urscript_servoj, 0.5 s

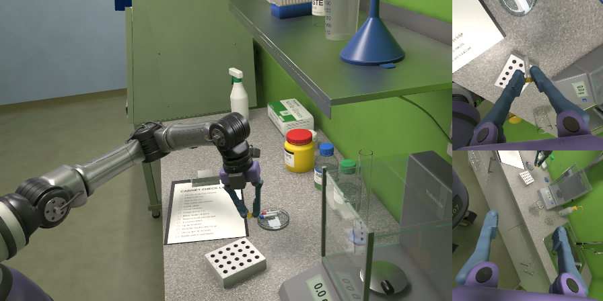R joints 81 34 -31 121 -74 83 -18, 355 -62 332, 13 83 -54, 92 10 38, 100. L joints -1 90 21 99 -90 101 123, 402 566 130, 16 2 -99, 90 41 16, 11. Torso joints 195. Camera 909 -118 747, -56 68 -47, 80 59 -9
servoj([1.4186, 0.5965, -0.5344, 2.1040, -1.2994, 1.4532, -0.3084]) # right
rq_move(0) # right
servoj([-0.0236, 1.5638, 0.3732, 1.7269, -1.5730, 1.7622, 2.1412]) # left
rq_move(226) # left
set_torso([0.195])

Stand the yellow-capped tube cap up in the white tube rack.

servoj([-0.0197, 1.5529, 0.3595, 1.7551, -1.3965, 1.6511, 2.4910]) # left
rq_move(229) # left
